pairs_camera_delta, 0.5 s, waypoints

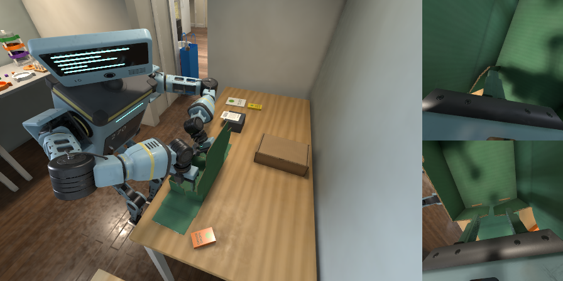R -107 192 825, 0 74 67, 92 26 -29, 57. L 12 107 959, 45 85 27, -80 25 54, 0. Base. Camera 780, 1 -74 -67

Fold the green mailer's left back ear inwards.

R: position x=+0 y=+11 z=+8 rotation rx=+0.3 ry=-0.4 rz=+0.4 grip=+2 | L: position x=-5 y=-46 z=+31 rotation rx=+6.2 ry=-2.7 rz=+5.5 grip=+1 | base forward=+0 left=+0 turn_left=+0.0
